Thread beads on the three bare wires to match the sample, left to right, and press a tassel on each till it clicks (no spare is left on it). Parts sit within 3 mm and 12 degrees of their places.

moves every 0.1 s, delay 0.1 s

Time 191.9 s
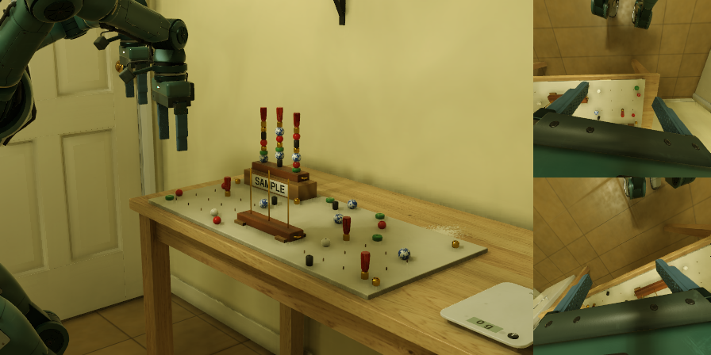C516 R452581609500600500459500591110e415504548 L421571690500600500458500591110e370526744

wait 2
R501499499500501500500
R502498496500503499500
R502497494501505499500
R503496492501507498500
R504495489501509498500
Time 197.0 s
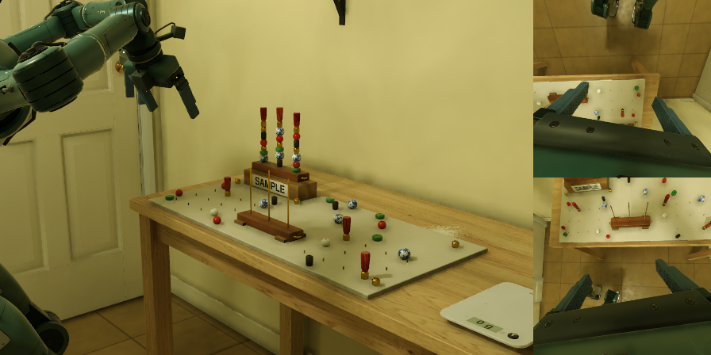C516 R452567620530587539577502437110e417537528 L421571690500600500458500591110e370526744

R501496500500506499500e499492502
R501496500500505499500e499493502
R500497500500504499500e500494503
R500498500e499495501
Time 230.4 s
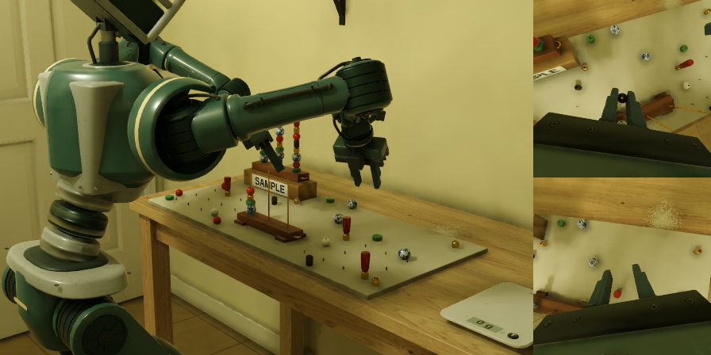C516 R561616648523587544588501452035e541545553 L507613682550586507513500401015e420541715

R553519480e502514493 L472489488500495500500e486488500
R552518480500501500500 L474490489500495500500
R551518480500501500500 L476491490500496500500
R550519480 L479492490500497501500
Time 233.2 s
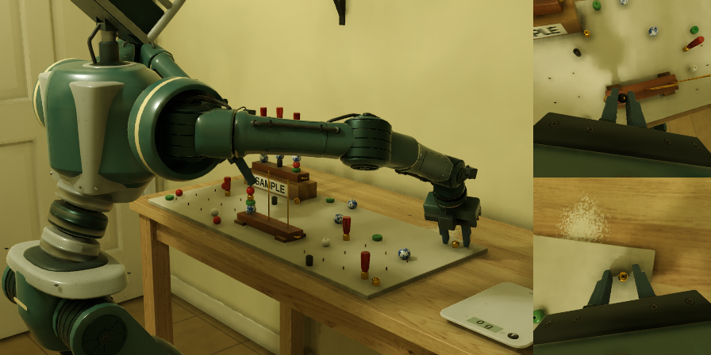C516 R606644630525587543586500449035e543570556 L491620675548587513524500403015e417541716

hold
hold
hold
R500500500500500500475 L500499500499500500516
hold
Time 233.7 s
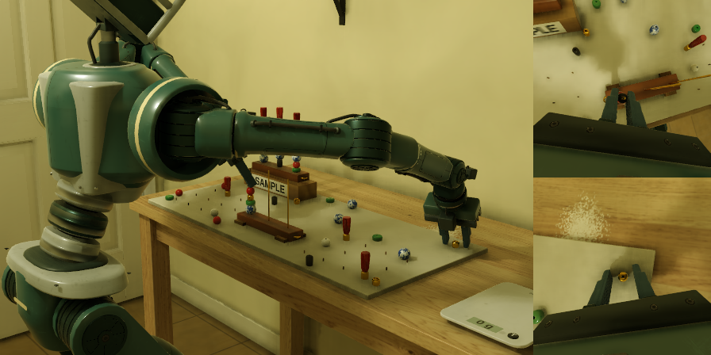C516 R606644630525587543586500449035e543570556 L491621675548587512524500403015e417542716

hold
hold
hold
hold
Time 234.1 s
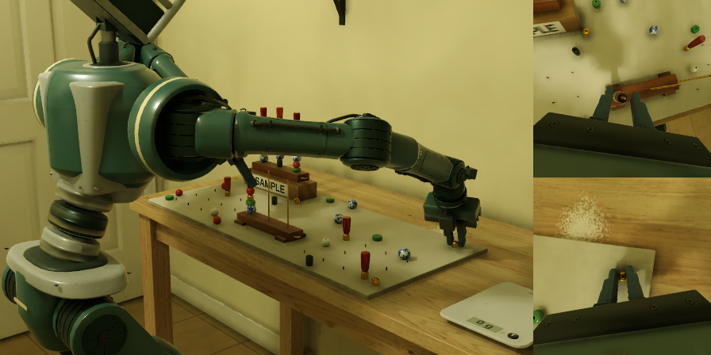C516 R606644630525587543586500449015e543570556 L491621675548587512524500403031e417542716

R500497500 L500499500
R499492500500500500495 L500495500
R494484502 L500490500
R484478505 L500486500
R473475510500499500500e500474488 L500484500e497495498
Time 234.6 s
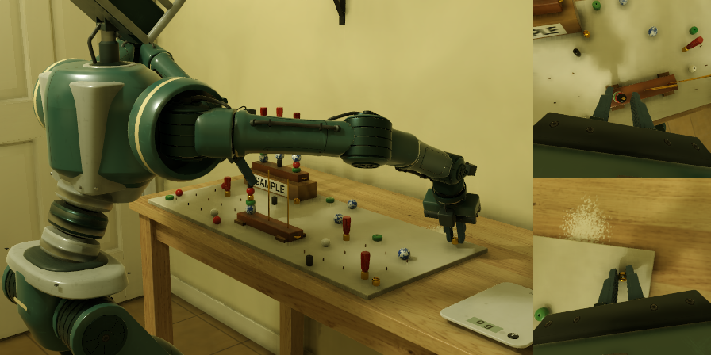C516 R605641630525587543586500449015e543568555 L492619675548587512524500403031e416541716

R462476514 L500481501e493488498
R454479516500499500500 L501481504500501500500
R448482518500499500500 L503480508
R446483519 L505485513500501500500
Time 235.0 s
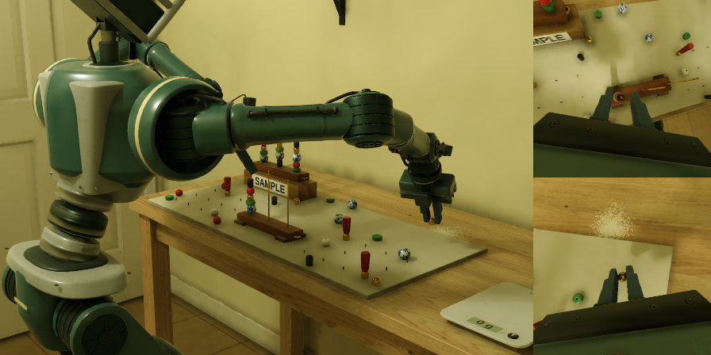C516 R591631635525587543587500450015e543557550 L492611675549587512524500403031e413537716

R446485520500499501500 L508493518
R446486519500498501500 L509502522501501500500
R446485520e498484511 L509509522
R445485520e497482517 L508514521500501500500
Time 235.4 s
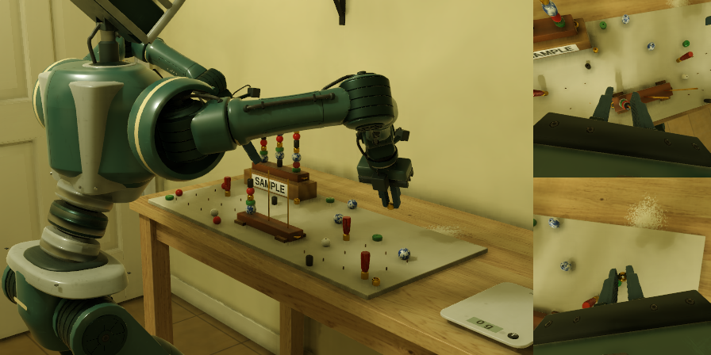C516 R569624643524586544587500451015e542550550 L495608682549587511522500403031e410536716

R446485520500499500500 L508516520500501500500
R446486520500498500500 L508517521500502500500
R446484520 L509516520e502508502
R445485520500499501500 L508517520500501500500
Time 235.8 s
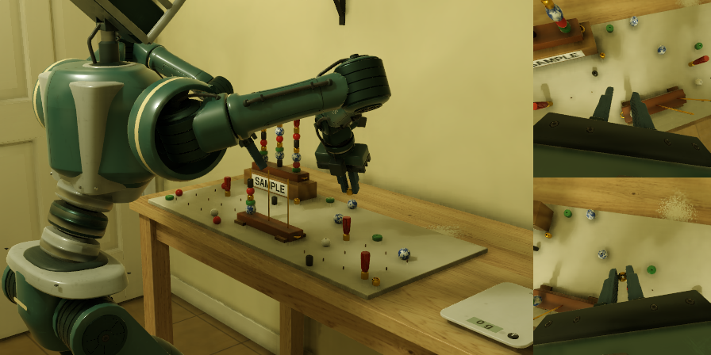C516 R546618652524586544588500453015e541544558 L498614691549587510520500402031e409541718

R445485520500499501500e492485532 L508517520500501500500
R446486519500498500500e489484534 L508516520500501500500
R446485519e487484536 L508516519500501500500
R447486519e485487537 L507516517
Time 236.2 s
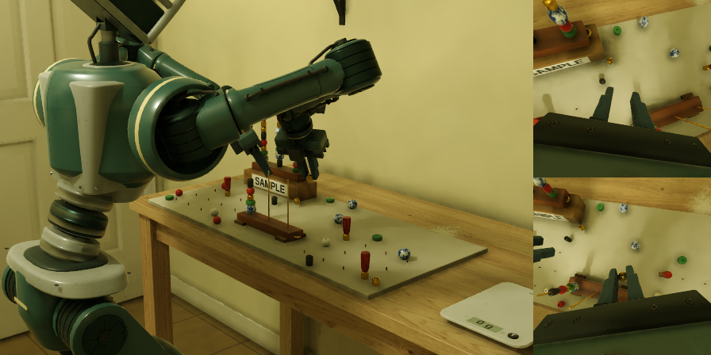C516 R523612660523586545589500455015e538537570 L502621699549587509519500402031e411545719

R449487519500499501500e483488537 L507515517500501499500
R453490518e481490535 L506515516
R458491516500499500500 L506514515500501500500
R464496513 L505514512
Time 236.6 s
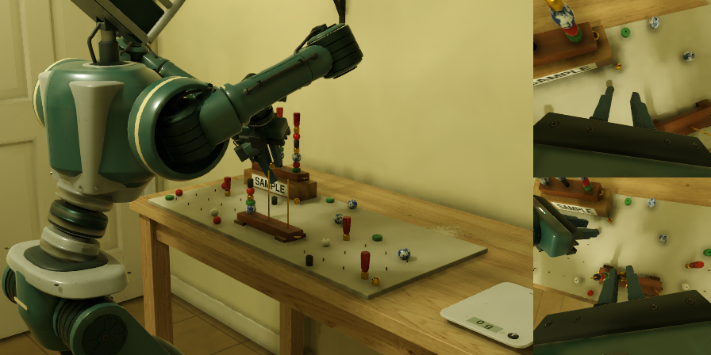C516 R502606668522587545590500456015e531532586 L505627706549586508518500402031e412549719

R471500511 L504513510
R481505507500499500500 L503512507
R491507503 L502510505501501500500
R498506500 L501507502
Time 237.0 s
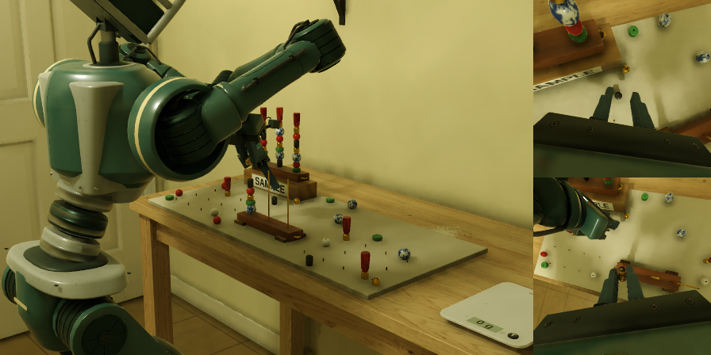C516 R490606672522587545590500457015e525531596 L506633711549587508517499401031e414552720

L500504500
R500501500
hold
hold
R503500505 L501501500
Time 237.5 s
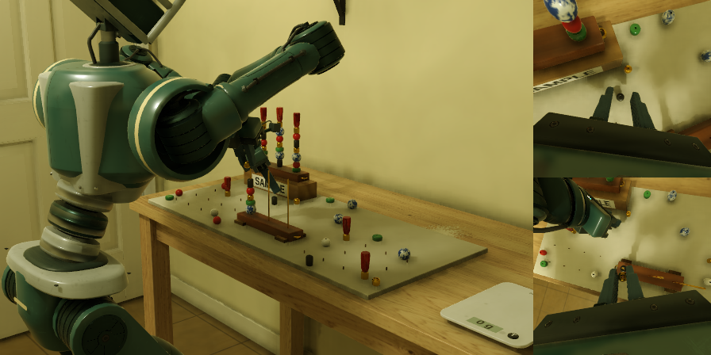C516 R489608672522587545590500457015e525532596 L507635711549587508516500401031e414553720

R506501510 L501503500
R505502509 L501506500
R503502506 L500507500
R501503503 L499509500
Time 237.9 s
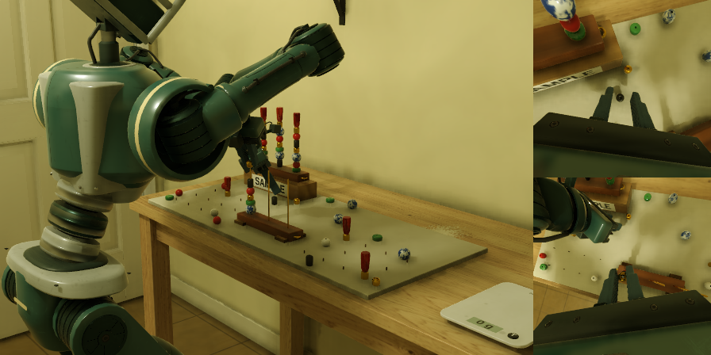C516 R491608675521587545590500457015e525533597 L507636711549587508516500401031e415554720

R501504501 L499509500
R500506500 L500510500
R500507499 L500509500
R500511499 L500509500
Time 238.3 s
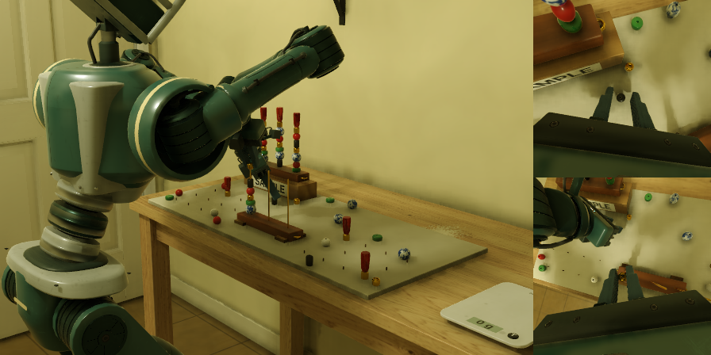C516 R491610676522587545590500457015e525535598 L507639711549587508516500401031e416556720

R500515500e499505505 L500507500
R500513500 L500506500e499508501
R500508500 L500505500e496511502
R500504500 Le498507501
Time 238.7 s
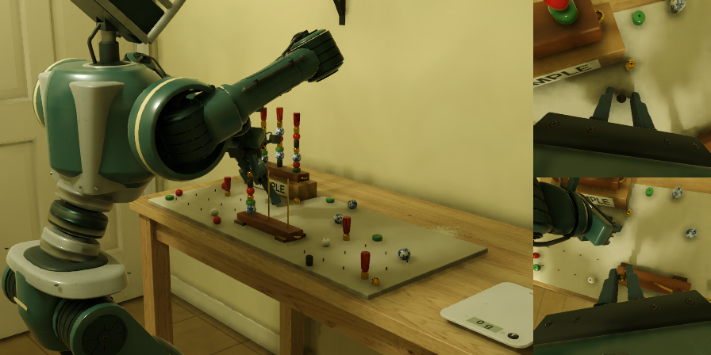C516 R491615676522587545590500457015e525536600 L507642711549587508516500401031e416559720

hold
hold
hold
R500501500500500500527 L500500500499500500480
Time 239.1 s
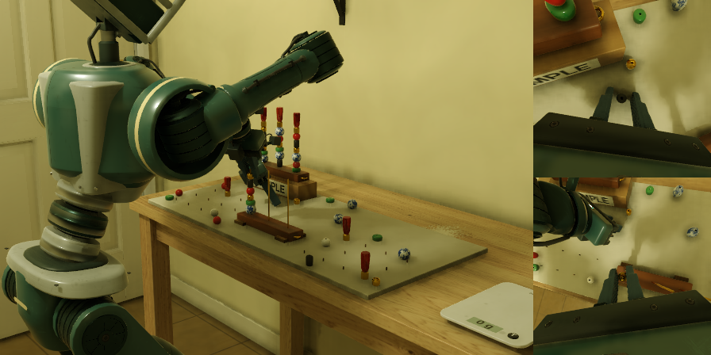C516 R491616676522587545590500457015e525537600 L507643711549587508516500401031e416560720

hold
hold
hold
hold
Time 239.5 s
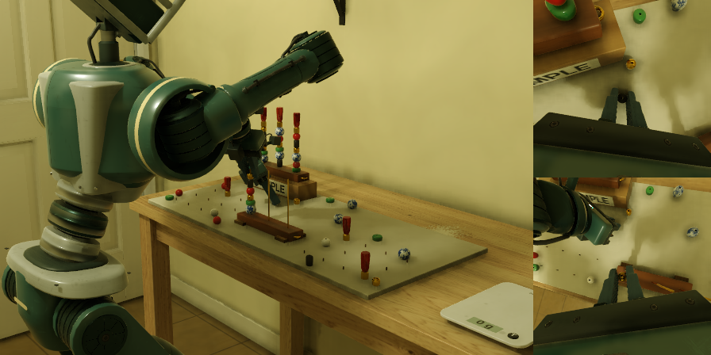C516 R491616676522587545590500457015e525537600 L507643711549587508516500401015e416560720

hold
L500500500500500500496
L500500500500500500505
hold
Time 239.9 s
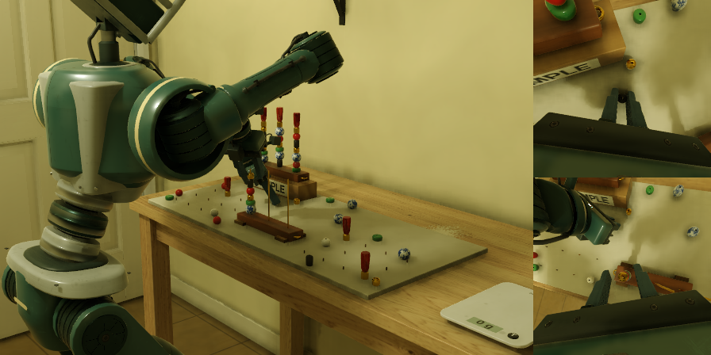C516 R491616676522587545590500457042e525537600 L507643711549587508516500401015e416560720

hold
R501498500
R503490501 L500499500
R508481503500501500500 L500497500
R522481509 L500495500
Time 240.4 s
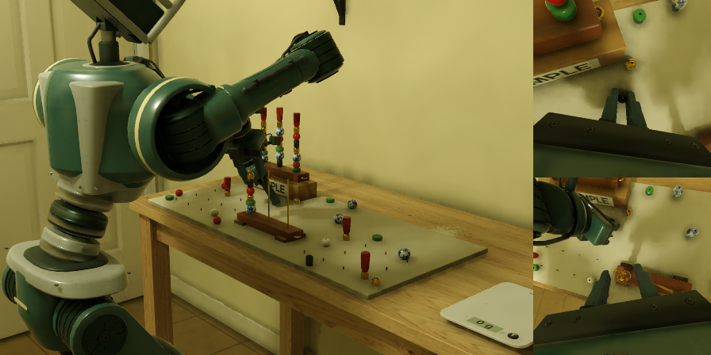C516 R492614676522587545590500457042e525536599 L507643711549587508516500401015e416560720

R537489515500501500500 L500493500
R548502519500502500500 L500491500
R551513520500502500500e508516498 L500488498500499500500
R552520520500502500500e507519501 L500484494500498500500
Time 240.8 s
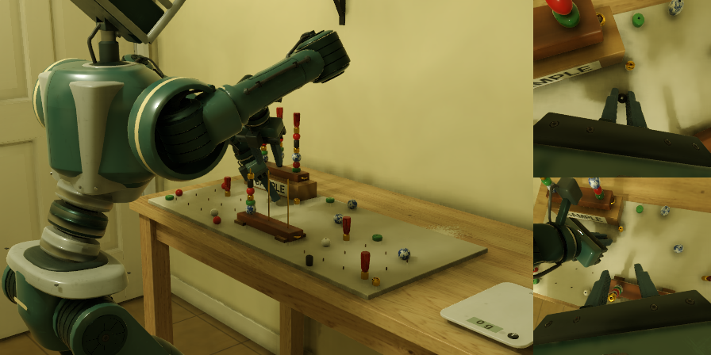C516 R505610681522587545589500455042e528537595 L507640711549587508516500401015e415559720

R551522520e506522503 L499481490501497500500
R552522520501502500500 L498478484500495500500
R551522521501502500500 L497475477500494500500
R548521520500502499500 L496472468500492500500
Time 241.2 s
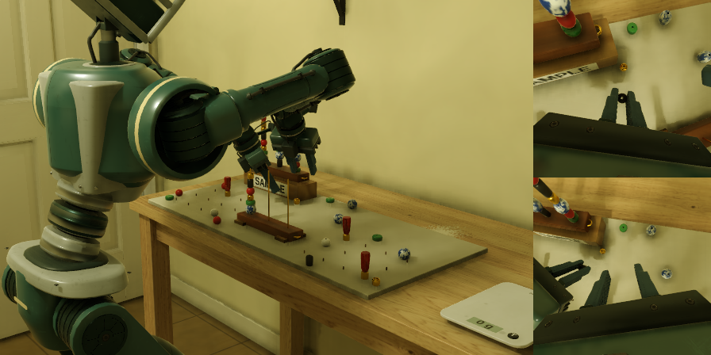C516 R527619689523587544588500453042e530546596 L506633707549587510520500402015e414555720

R544520518500502499500 L495470461500490500500
R538517516 L494469456500489500500e517479490
R532515514501501500500 L494468453500488500500e521476487
R525513511 L494468452500488500500e525476484
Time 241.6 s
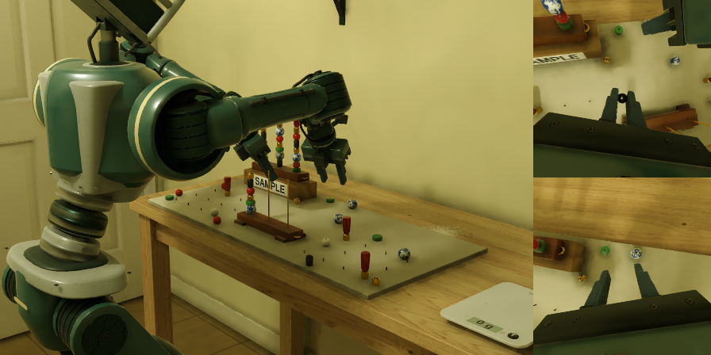C516 R545627697525587543587500450042e529558601 L504621692547586517533500406015e417548718

R519512509 L494468452499488500500e527477481
R514510507 L494469453499488500500e528476478
R511509505500501499500 L493473455500490501500
R508507503 L494483462500492501500
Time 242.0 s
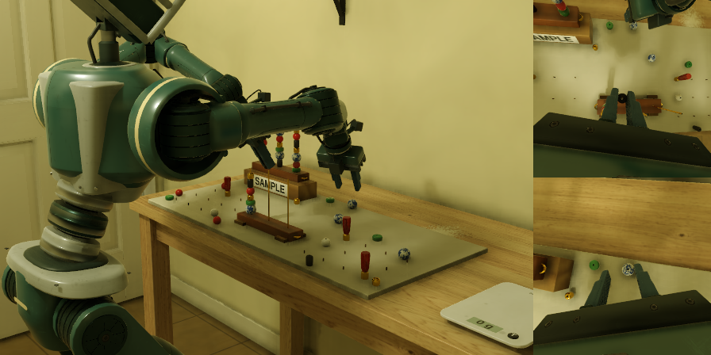C516 R554632700524587543587500450042e526565606 L501607672544586525549500413015e428538710

R504506502 L496493471500495500500
R503505502 L498502484499497500500
R502504502 L500506494
hold
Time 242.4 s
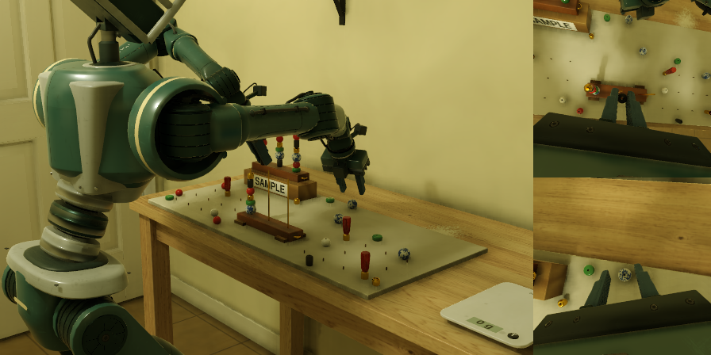C516 R557635701526587543586500449042e525568608 L499603660541586528556500417015e436534703

hold
hold
R500501499 L504501504
R500502499 L508501507
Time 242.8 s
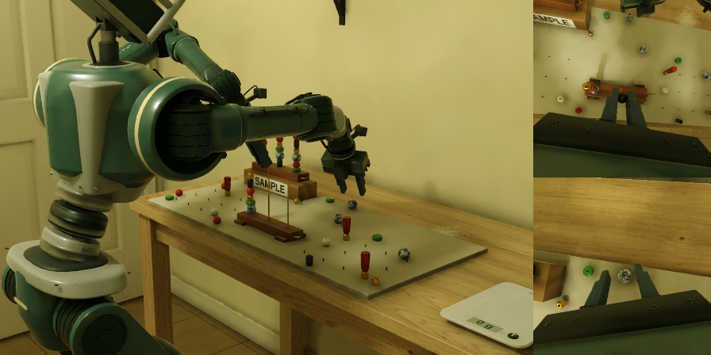C516 R557635701526587543586500449042e524568608 L500604660541587528557500418015e437535703

R499503499 L508502507
R499504499 L505503504
R499505499 L502504501
R500505499 L500504500
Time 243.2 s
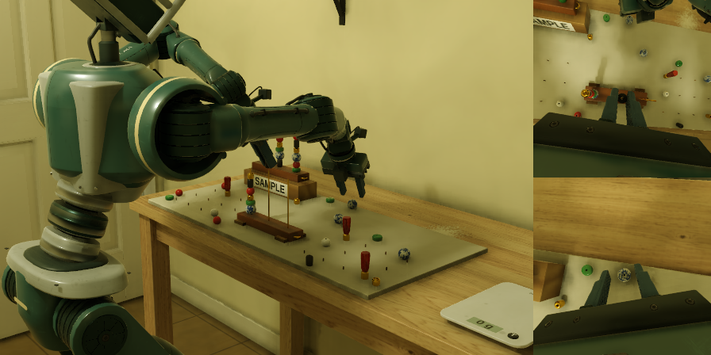C516 R557637701526587543586500449042e524569608 L502605662541587528557500418015e437536704

R500505500 L500505500
R500506500 L500507500
R499506500 L500512500
R500506500 L500519500
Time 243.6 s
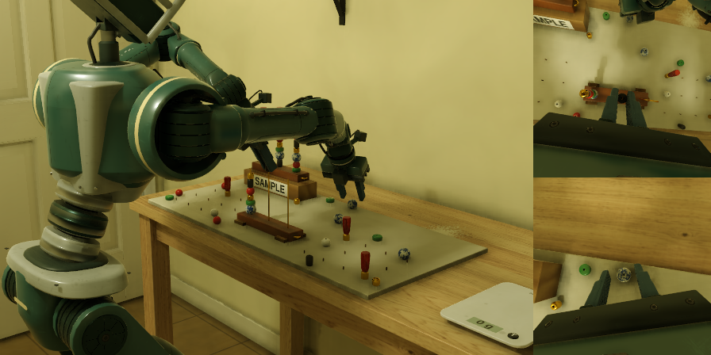C516 R557639701526587543586500449042e524570608 L502608662541587528557500418015e438537704

R500506500 L500528499e509512498
R500507500 L500537499e511517498
R501506500 L500543500e512523498
R501505500 L499545500
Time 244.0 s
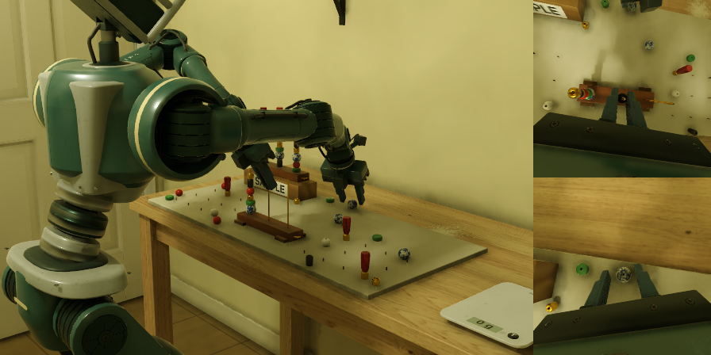C516 R557642701526587543586500449042e524572608 L502621662541587528557500418015e441542703

R500504500 L499539499
R500504500 L499531499
R500504500 L499520500
L500512500
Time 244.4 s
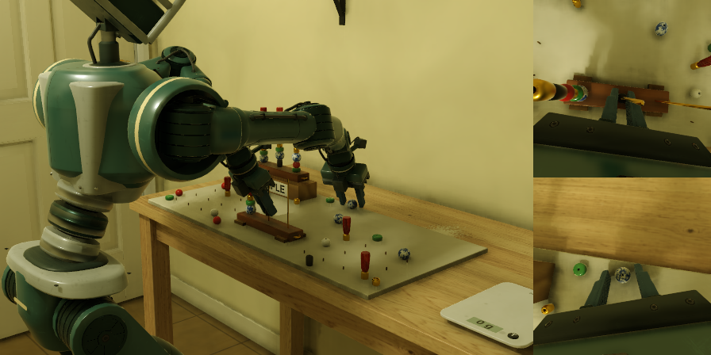C516 R557644701526587543586500449042e523573608 L502636662541587528557500418015e445553703

R500501500 L500505500
hold
hold
hold
R499500500500500500479 L500500500500500500516
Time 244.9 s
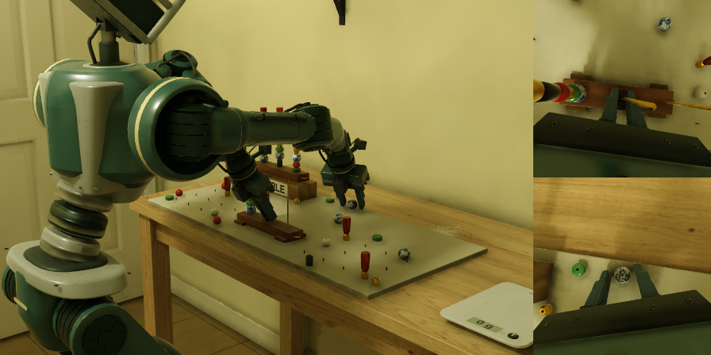C516 R557644701526587543586500449042e523573609 L502638662541587528557500418015e446555703

hold
hold
hold
hold
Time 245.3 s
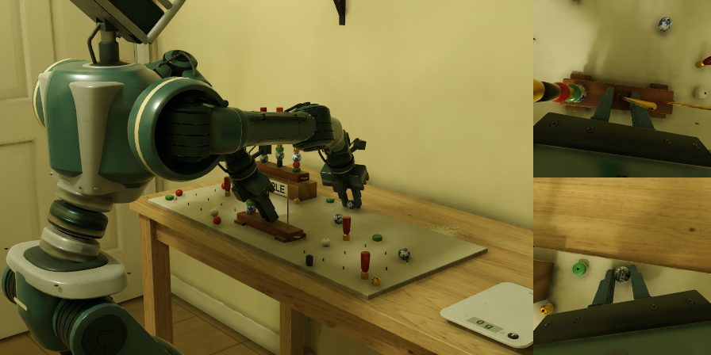C516 R557644701526587543586500449026e523573609 L502638662541587528557500418031e446555703

hold
R500496500 L498495499500501500500
R500491500 L495486496e497488501
R497482497 L491475494500502500500e495481500
R490475491 L488467493500503500500e490475503
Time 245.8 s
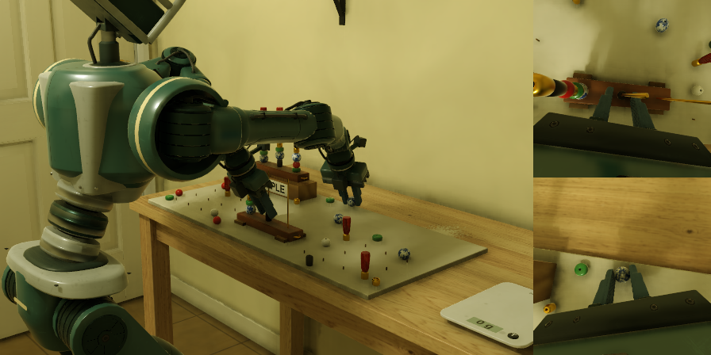C516 R556642701526587543586500449025e523572608 L501634661541587528556500417031e445553703

R481470484 L483462496500504500500
R471470477500500501500 L479458502500504500500
R463471472 L475459513500505500500
R459472469e511461474 L471464526501506500500e447476523
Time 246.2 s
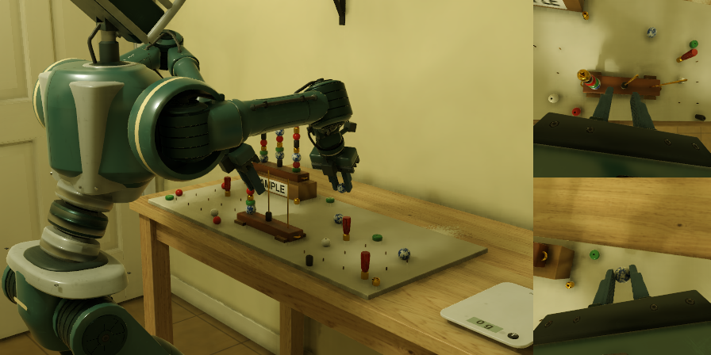C516 R547630694526586543586500449025e530560600 L493618660543587525551500414031e438543706

R458474467e506463477 L470473538501507500500e434485526
R457475467 L470483547500507500500e425497525
R457475467 L472490551500506501500
R457474467 L473493553500506501500
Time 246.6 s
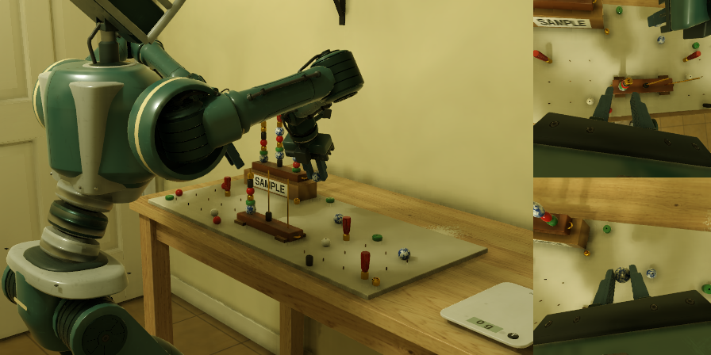C516 R530618680526586544586500449025e533545590 L481608676546586521542499409031e412537716

R458475467 L473494552501507501500
R458476469 L472495553501507500500
R461478471e494478490 L473495552501506500500e435523493
R464481473e493479492 L474496550501505501500
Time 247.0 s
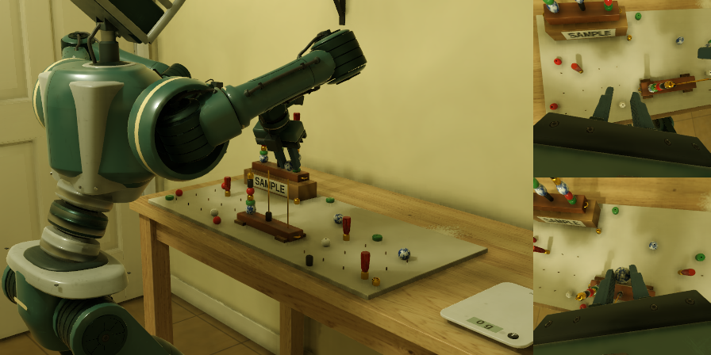C516 R513608667526586544586500449025e533535583 L470605698548586516533499406031e380545720

R469487476e494484495 L477497545501505501500
R475495481 L478500541500504501500
R483502488 L482503534500503500500
R492506495 L487506524501503500500
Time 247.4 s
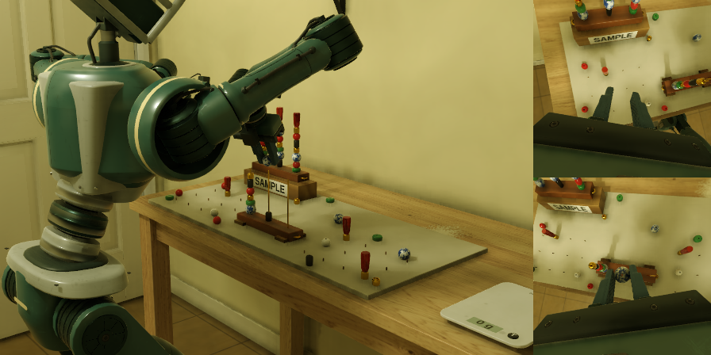C516 R501603658526586543586500449025e531529580 L460605716548587513527499404031e361554715

R498506499 L493507514
R500504500 L497504506
hold
hold
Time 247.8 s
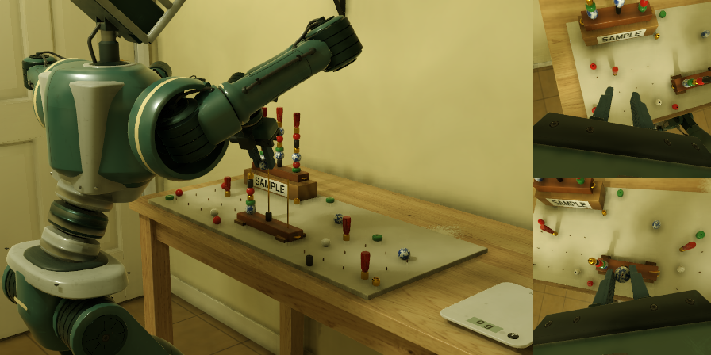C516 R500605657525587543586500449025e531529581 L458607721549586512525500403031e356558713

hold
R504500506 L510502499500499500508
R507500511 L520505499500497500500
R507501510 L530508498500495500500
R504502506 L536509498500493500500
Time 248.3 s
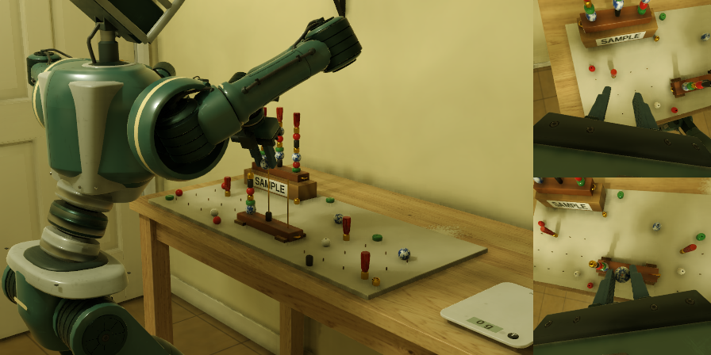C516 R501605660525587543586500449025e531530582 L462607721548586513526500404039e361555715

R501502503 L543509497500491500500
R500503501 L547510497500490500500e558481510
R500505500 L551511497500489499500e562485506
R500508500 L553512498500488499500e566489501
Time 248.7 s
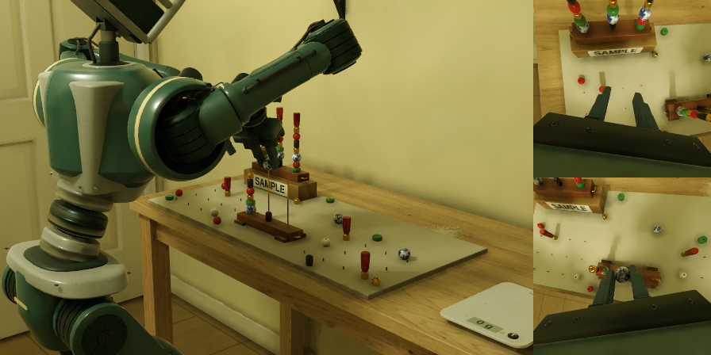C516 R502606661525587543586500449025e531531583 L478611720546587519538500407039e381548721

R500514500 L555513497500487499500
R500522500e501510508 L556513497500487500500
R500534500e502517512 L556513497500487500500
R500543500e503524515 L557513497500489499500
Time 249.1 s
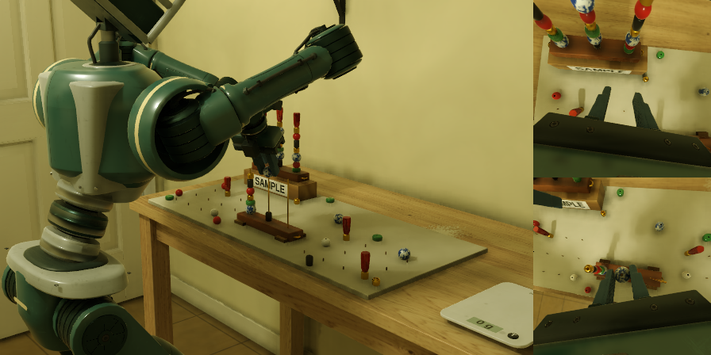C516 R502612661525587543586500449025e532534585 L501617719542587527554500416039e409545719

R500543499e504528514 L556514497500492499500
R500536499e503524511 L554513497
R500524500e501517508 L550514497
R500514500e500509504 L547517498
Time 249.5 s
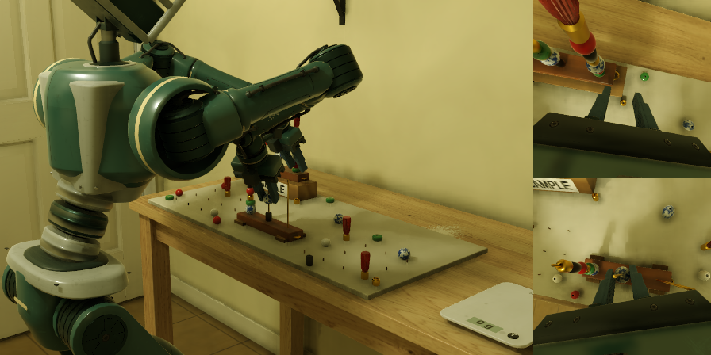C516 R502629661525587543586500449025e533544591 L524622718539587531563500423039e433550711

L540520499
L533522499500500500500
R500500500 L522521500
L511519500
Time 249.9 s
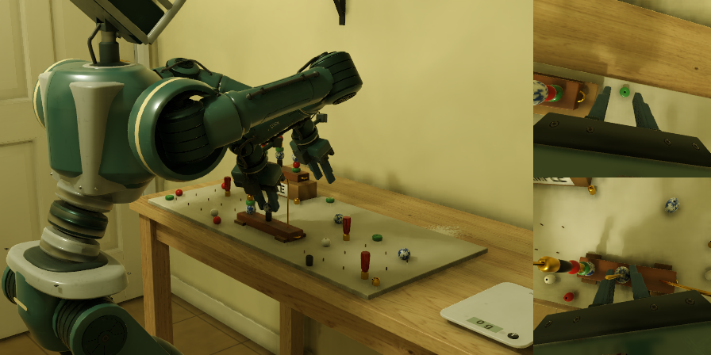C516 R502632661526587543586500449025e533546592 L541630717539587531563500423039e449561700

L504511501
L501504501
hold
hold
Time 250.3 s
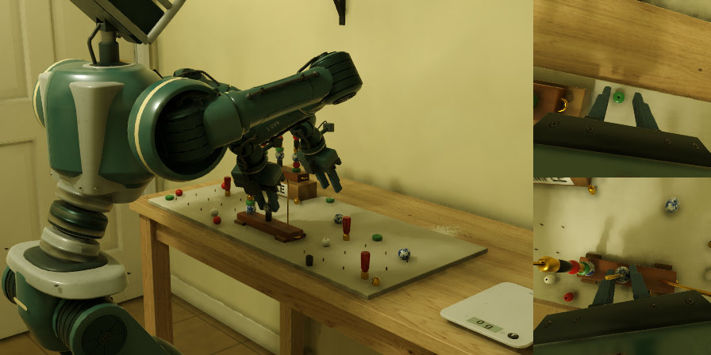C516 R502633661525587543586500449025e533546592 L545635716539587531563500423039e452566697

hold
L500500501
L500502501
L500506502
L500511502
